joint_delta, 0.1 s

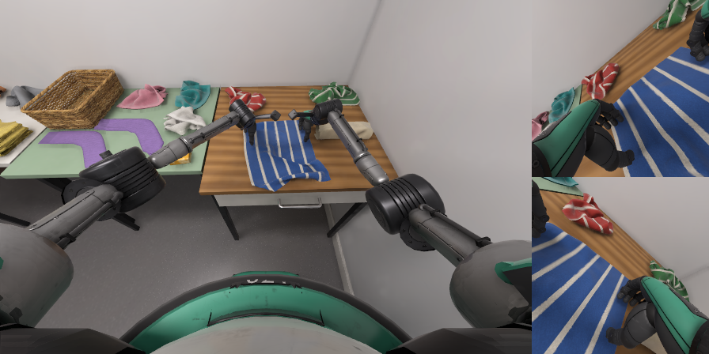R joints 49 10 -27 52 19 -53 11, 686 -162 832, 4 0 -100, 99 10 4, 55, tips 15 12 124, 21 81 125, 4 82 125, -12 82 121, -27 84 109. L joints 62 11 -68 54 26 -55 52, 664 58 834, 4 0 -100, -100 -5 -4, 53, tips 15 -13 125, 21 -81 126, 4 -81 125, -13 -81 122, -27 -84 109. Torso joints 303. Base. Head 0 52. Camera 104 0 1348, 57 0 -82, 0 -100 0

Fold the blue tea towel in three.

R500498500490500509498499t500500500i500500500r500500500l500500500 L497495499488497509500501t500500500i500500500m500500500r500500500l500500500 B500500500
